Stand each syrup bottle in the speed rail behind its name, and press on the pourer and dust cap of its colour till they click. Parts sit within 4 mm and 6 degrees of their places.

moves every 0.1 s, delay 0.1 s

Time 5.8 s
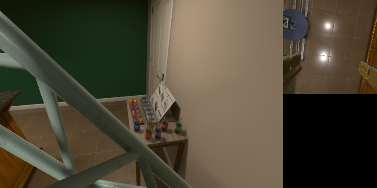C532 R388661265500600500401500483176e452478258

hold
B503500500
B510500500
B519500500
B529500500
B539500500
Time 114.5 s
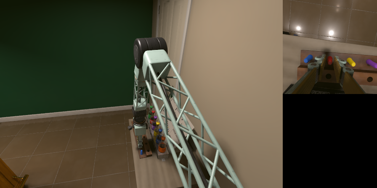C532 R496732431500600500483500599020e508537389

hold
hold
hold
R501488501
R502475503
R507467512
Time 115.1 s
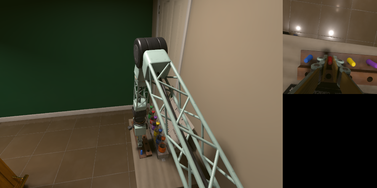C532 R496730430500600501483499599014e509536388

R512466523
R516467531
R518467534499500500500
R518468535
R519468535
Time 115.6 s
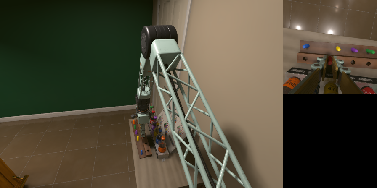C532 R502713441500600500483500599014e517526385

R518467534
R518468535
R518469535
R519469535
R519468535
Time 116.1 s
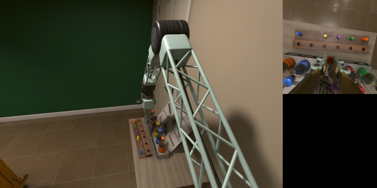C532 R512694462500600500483500599014e526522384

R518468534
R518468534
R518469535
R517472533
R515478529
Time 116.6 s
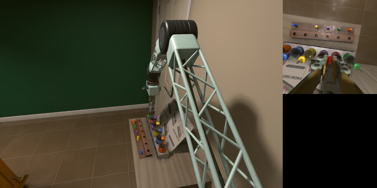C532 R522676480500600500483500599014e534522386

R511493520
R506507512
R502510506
hold
hold
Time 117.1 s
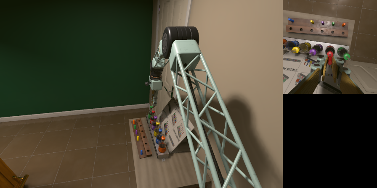C532 R527672490500600500483500599014e537527389

R499507499
R498515499
R498519500
R499519500
R500519500
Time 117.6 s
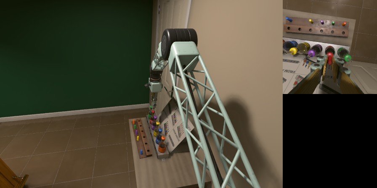C532 R527677490500600500483500599014e537530390

R500520500
R500516500
R500511500
R500507500
hold
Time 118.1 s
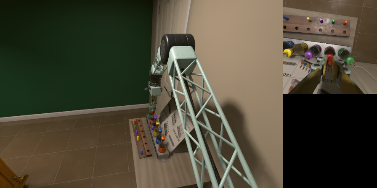C532 R527685490500600500483500599014e536534393

hold
hold
hold
R500503499500500500525
R500499499
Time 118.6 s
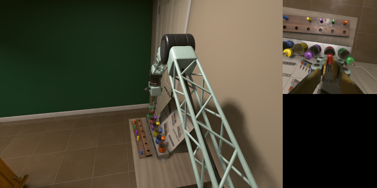C532 R527685490500600500483500599014e536534393

R500498500
hold
hold
hold
hold
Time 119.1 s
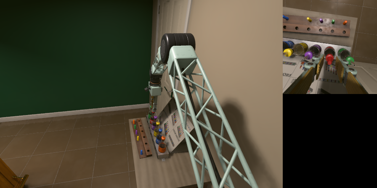C532 R527685490500600500483500599040e536534392

hold
hold
R487499498
R472499495
R459506493
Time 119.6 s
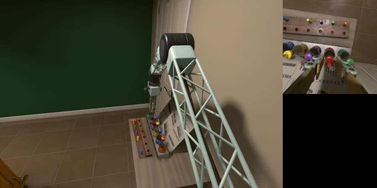C532 R525685489500600500483500599040e535533392

R455515492
R456526492
R460533493
R463537493500500501500
R463538493
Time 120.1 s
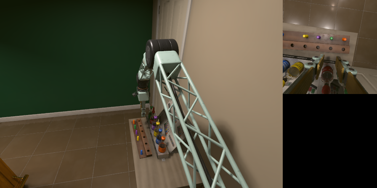C532 R501696485501600500483500599040e521539393

R465538493
R468537494
R479533496
R490525498
R498513500
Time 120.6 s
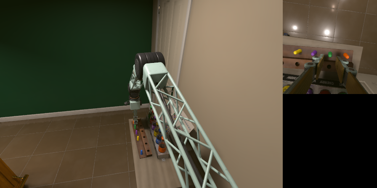C532 R485716482501600499483501599040e509553396

R500504500
hold
hold
R500512500
R500523500
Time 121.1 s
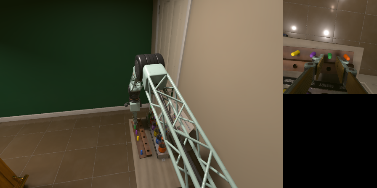C532 R485718482500600500483500599040e509555396

R499529500
R500525500
R500519500
R500512500501500500460
R500506499
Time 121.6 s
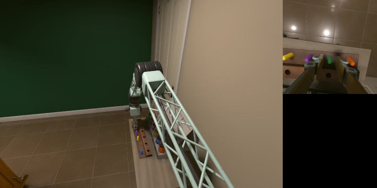C532 R484731482500600500483500599040e508565399

hold
R500501500
hold
hold
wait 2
R500486501
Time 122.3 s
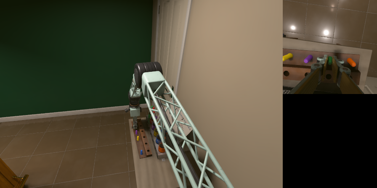C532 R484732482500600500483500599014e508566399

R502470501
R507455504
R512451508
R519451513
R525454517
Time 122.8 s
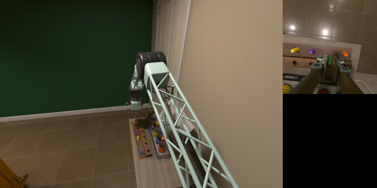C532 R488712484500600502483498599014e511553396

R530458521
R533461522
R534461523
R534462523
R533462523
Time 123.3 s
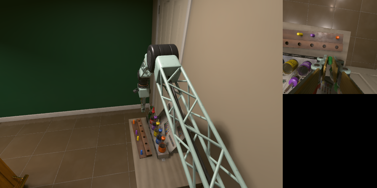C532 R505689496499600500483499599014e522545395

R533462522
R532464522
R529469520
R521486515
R513503509
